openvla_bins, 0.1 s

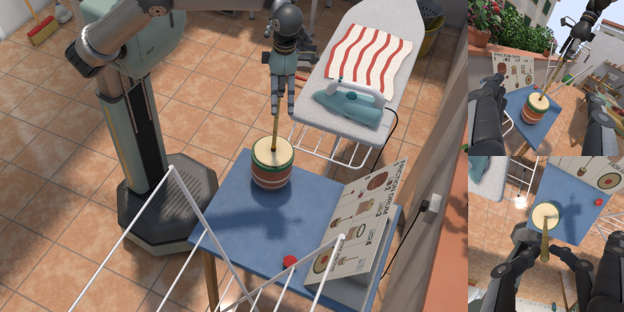R 131 -193 1295, -1 61 79, 1 79 -61, 12, tips 0 -17 145, 23 99 132, 0 12 147, -23 102 129. L 177 -389 1502, 9 83 -55, -92 -15 -36, 126, tips 0 76 145, 23 -74 147, 0 -74 147, -23 -74 147. Base. Camera 1364, -1 -61 -79

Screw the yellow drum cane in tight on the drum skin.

128 128 128 128 129 129 0 128 129 128 128 128 128 128 127 127 128 128 128 128 128 128 128 128 128 255 128 128 128 128 128 128 128 128 128 128 128 128 128 128 128
